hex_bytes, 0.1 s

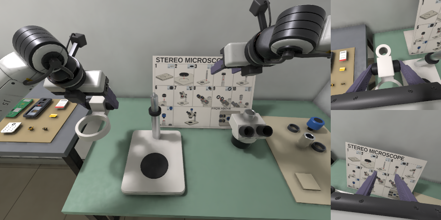R 191 242 473, -8 64 76, 100 0 10, 60. L -210 329 401, 1 87 49, 100 0 -2, 86. Base. Camera 1245, 0 66 75, 100 0 0

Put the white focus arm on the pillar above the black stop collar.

80080080080080080088B87285070180080080068A800800800
